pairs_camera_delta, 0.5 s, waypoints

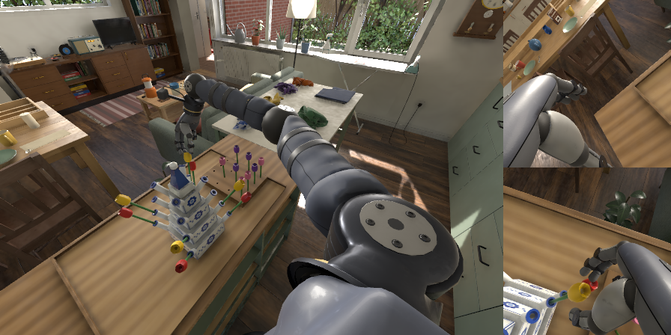R -233 -61 688, 11 98 14, -69 -3 72, 45, tips 15 17 124, 24 77 125, 7 77 125, -10 41 61, -22 39 55. L -553 153 201, 0 73 68, 72 48 -51, 96, tips 15 12 123, 21 -106 124, 4 -106 125, -13 -107 122, -28 -104 102. Base. Head -46 43. Camera 703, 0 -73 -68

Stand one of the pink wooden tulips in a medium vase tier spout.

R: position x=+101 y=-17 z=+49 rotation rx=+13.1 ry=-15.6 rz=-4.6 grip=+1 thumb thumb_x=+0 thumb_y=+0 thumb_z=+0 index index_x=+0 index_y=+0 index_z=+0 middle middle_x=+0 middle_y=+0 middle_z=+0 ring ring_x=+0 ring_y=+0 ring_z=+5 little little_x=+1 little_y=+0 little_z=+4 | L: position x=+0 y=+0 z=+0 | base forward=+0 left=+0 turn_left=+0.0 | head pan=+0.1 tilt=+0.0
